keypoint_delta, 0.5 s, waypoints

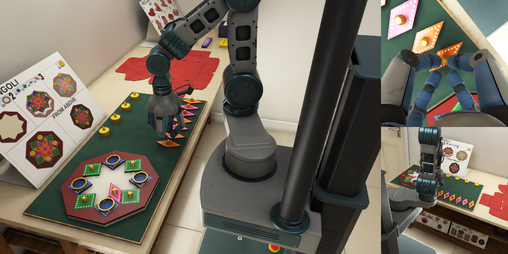R -101 601 795, 0 100 0, -28 0 -96, 20, tips 0 -19 158, 19 0 157, 0 19 158, -19 0 157. Base. Camera 665, -2 59 81, 100 4 0

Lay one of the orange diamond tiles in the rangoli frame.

R500531500498499495500499504t500500500i499500500m500500500r500500500 B500500500
